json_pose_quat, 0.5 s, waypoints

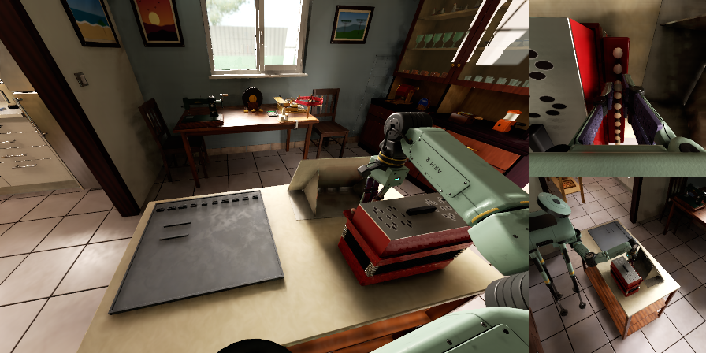R 612 -405 178, 0 0 -100, 100 5 0, 13. Base. Camera 243 -12 572, 81 -11 -58, -13 -99 0
{"arm": {"position": [0.612, -0.405, 0.178], "rotation": [0.001, 0.688, 0.726, 0.000], "gripper": 0.013}, "base": [0.000, 0.000, 0.000]}

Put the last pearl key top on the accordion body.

{"arm": {"position": [0.612, -0.405, 0.172], "gripper": 0.008}}
